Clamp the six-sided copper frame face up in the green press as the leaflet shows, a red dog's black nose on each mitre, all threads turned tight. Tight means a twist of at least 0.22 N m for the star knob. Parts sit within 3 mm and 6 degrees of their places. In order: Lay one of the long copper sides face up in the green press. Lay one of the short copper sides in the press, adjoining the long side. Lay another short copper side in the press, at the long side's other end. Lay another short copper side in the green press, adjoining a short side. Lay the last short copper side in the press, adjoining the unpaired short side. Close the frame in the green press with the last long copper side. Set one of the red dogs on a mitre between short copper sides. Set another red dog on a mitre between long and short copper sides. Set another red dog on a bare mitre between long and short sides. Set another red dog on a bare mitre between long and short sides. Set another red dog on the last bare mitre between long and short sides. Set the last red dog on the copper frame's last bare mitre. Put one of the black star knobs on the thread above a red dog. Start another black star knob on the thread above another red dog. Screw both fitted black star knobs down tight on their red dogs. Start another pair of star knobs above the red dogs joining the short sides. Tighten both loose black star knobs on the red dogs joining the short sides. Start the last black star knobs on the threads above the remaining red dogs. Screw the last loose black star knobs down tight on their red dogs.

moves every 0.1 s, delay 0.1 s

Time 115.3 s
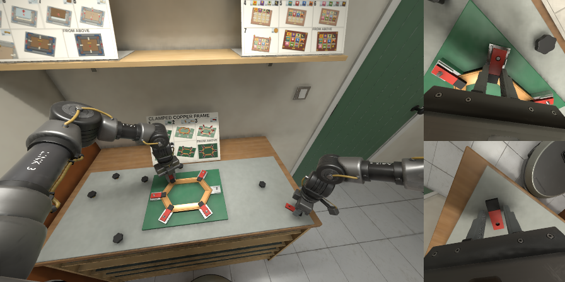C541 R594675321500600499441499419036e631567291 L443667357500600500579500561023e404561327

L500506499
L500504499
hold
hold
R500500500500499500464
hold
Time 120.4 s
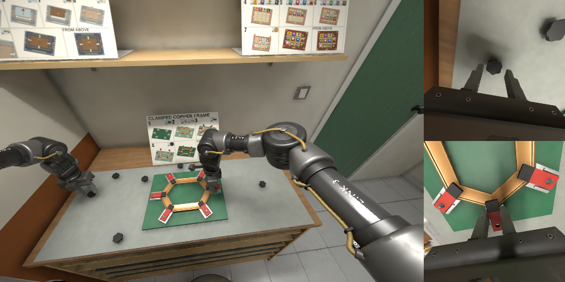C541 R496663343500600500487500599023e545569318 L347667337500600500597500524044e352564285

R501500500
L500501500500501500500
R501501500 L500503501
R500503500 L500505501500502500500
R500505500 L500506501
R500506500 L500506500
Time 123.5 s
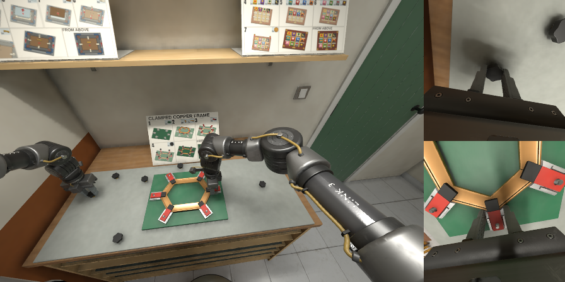C541 R496668343500600500487500599036e544573317 L347672337500600500598500522030e353567287

R501484500500498500500 L502482499
R504479499500494500500 L506468498
R511481499500484500500 L517459497
R518488499500469500500 L533460495
R526496500500455500508 L549470492
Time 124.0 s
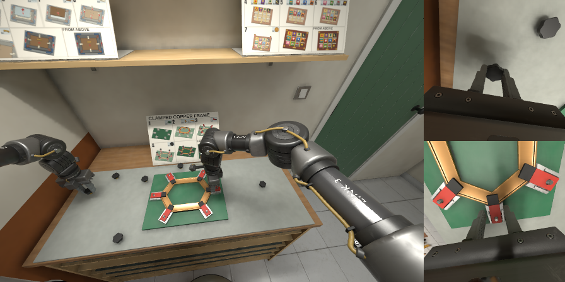C541 R498661343500600500473500596036e549566319 L351660336500600500598500522030e350561282

R532499500500446500500e524480504 L562484491
R534500501500441500500e524477503 L569494489
R534500500500440500500 L571499489
R534500500500439500500 L572500488e515498524
R534499500500438500500 L572500488e520497530
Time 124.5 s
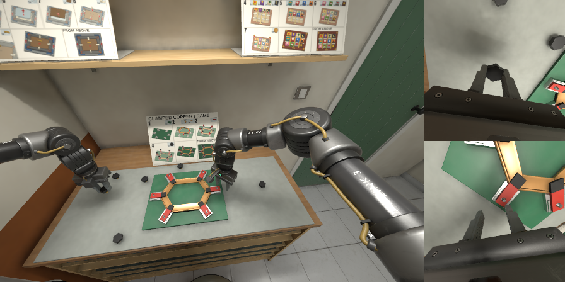C541 R511661343500600500411500546044e558559320 L377654333499600500598501522030e352559285

R534500500500439500500e524486499 L572500488e526498535
R535500500500439500500e528492498 L571501488
R535500500500439500500e531497498 L572500489
R534500500499439500500e532498497 L572500489500500500500
R534500500499439500500e532500496 L572499489
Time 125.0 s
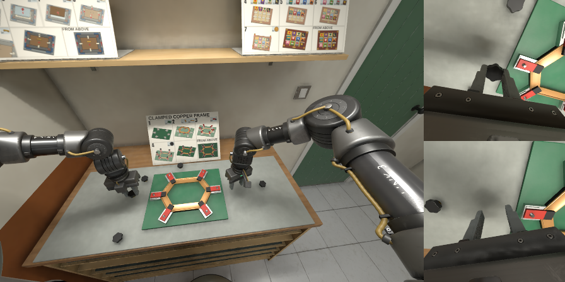C541 R529661344500600500420500440044e573553319 L415654327500600500598500522030e369559306

R535501499500438500500e530503495 L572501488
R534499500500438500500e532499494 L572499489
R534499500500438500500e531500493 L572499488
R532501499500442500500e529504493 L571500488e571496531
R529500500500448500500e525502493 L571499488e574492527
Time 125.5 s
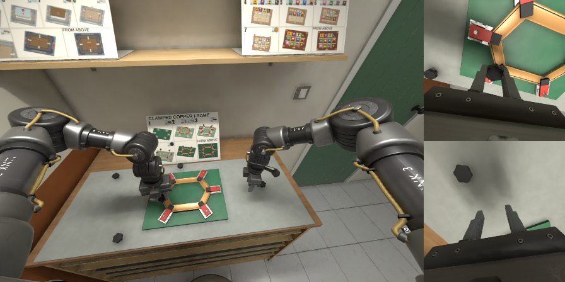C541 R546660344500600500509500400044e588553317 L450654322499600500598501522030e399559325

R521500500500460500500e516498495 L570499489e574494521
R514500500500475500500 L571500488e574501514
R506499500500488500500 L565500489e567503508
R502499500500495499500 L556501491e558502503
L541505493e542507500
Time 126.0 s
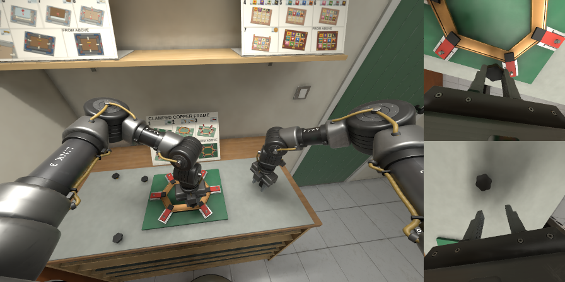C541 R553661344499600500555500416044e592552315 L480654318499600500598501522030e427559331

R499499500500500500500 L524512496e525512499
L509516498e511515499
L502514500e503511499
R499500500 L500508500e499505500
hold
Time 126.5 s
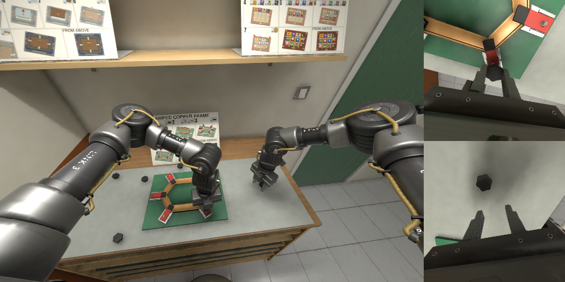C541 R553661344500600500556500417044e592553315 L491660316500600499598501522030e440564331

hold
hold
L500500500
hold
hold
R499500499 L499500500
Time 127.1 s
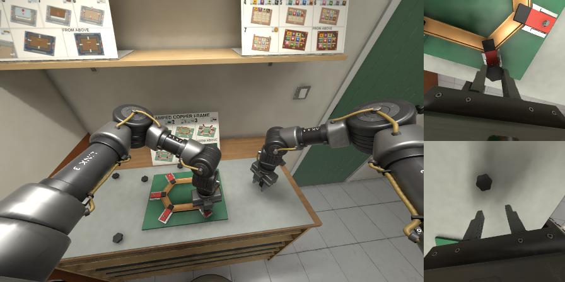C541 R553661344500600500556500417044e592552315 L492660316500600500598500522030e440564331

L499501500
hold
R499500500
hold
hold
hold
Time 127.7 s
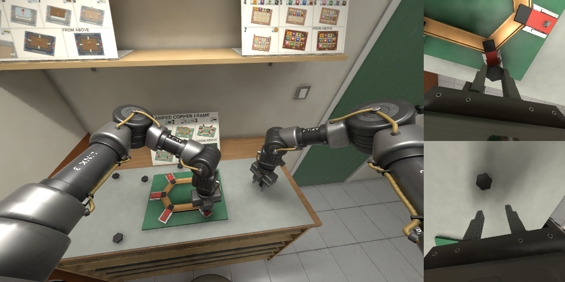C541 R553661344500600500556500417044e592552315 L491660316500600500598500522030e440564331

L499500499
L499501499
L499503499
L500505500
L500506500
L500505499
L500503500
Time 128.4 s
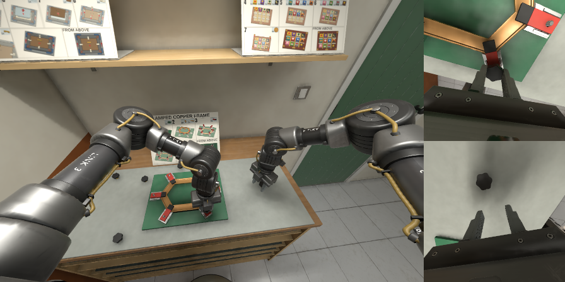C541 R553661344500600500556500417044e592553315 L491662316500600499598500522030e439566331

hold
hold
L500500500
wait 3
L500500500500500500513
hold
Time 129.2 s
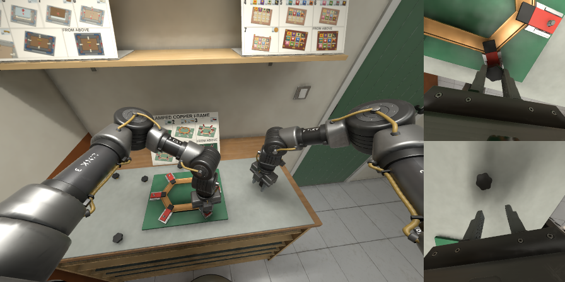C541 R553661344500600500556500417044e592553315 L491662316500600500598500522030e439566331

hold
hold
R500498500 L500498500
R500492500 L500494500
R497488498 L498488501501498500500
R491487496500499500500 L493483503501495500500
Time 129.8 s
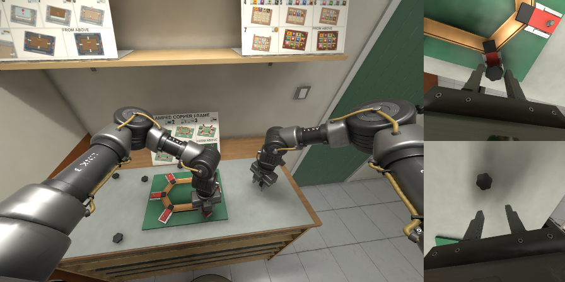C541 R553660344500600500556500417044e592552315 L491662316500600500598500522043e439565331

R481490491500498500500 L484482507500489500500
R466494485500497500500 L469489516500479500500
R454498480500496500500 L455496523500470500500
R447500477500495499500 L444500528500463500500
R444500476500494499500 L439500530500459500500
